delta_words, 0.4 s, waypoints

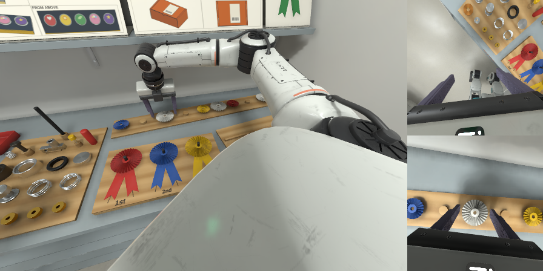R -183 374 511, -8 96 28, 97 0 25, 91. L -367 167 -43, 0 100 0, 35 0 94, 128. Base. Head -52 46. Camera 415, 0 72 70, 100 0 0

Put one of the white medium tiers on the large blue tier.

R down 6 close 14 L right 0 B500500500 E500500
